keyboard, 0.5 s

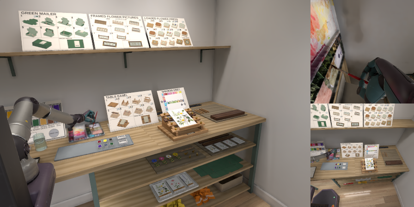R -507 488 1309, 69 52 51, -37 -35 86, 0, tips 18 36 106, 19 53 108, 6 44 67, -10 41 61, -21 40 55. Base. Camera 580, -1 27 96, 100 4 0

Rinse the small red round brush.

> d34 s3
